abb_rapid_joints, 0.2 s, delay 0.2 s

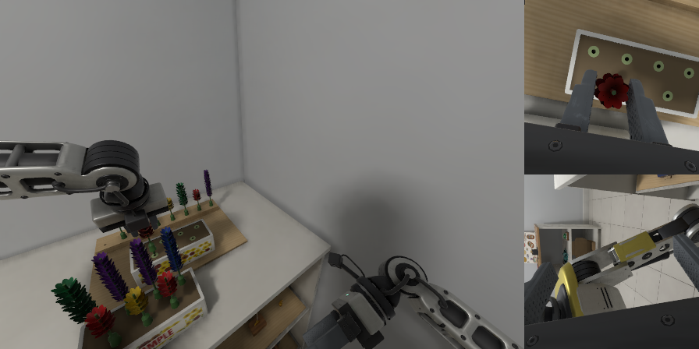R joints 7 43 -22 119 -74 82 -3, 270 -90 51, -30 85 -43, 50 -24 -83, 110. L joints 121 53 -117 119 -101 83 99, 451 265 163, 36 25 -90, 57 -82 0, 29. Torso joints 351. Base. Camera 132 -2 456, 90 -2 -44, -3 -100 0
T_ROB_R: MoveAbsJ [7.1,43.5,-21.7,119.4,-74.4,81.5,-3.4], vmax, fine, tool0;
T_ROB_R: g_MoveTo 110.0;
T_ROB_L: MoveAbsJ [120.9,53.2,-117.2,119.3,-100.9,83.5,99.1], vmax, fine, tool0;
T_ROB_L: g_MoveTo 28.9;
Set_torso [351.4];
Set_base [0.0,0.0,0.0];

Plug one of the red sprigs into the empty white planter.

T_ROB_L: MoveAbsJ [119.9,53.2,-117.6,119.5,-102.0,82.8,99.7], vmax, fine, tool0;
T_ROB_L: g_MoveTo 0.5;
Set_base [-0.2,-0.1,0.0];
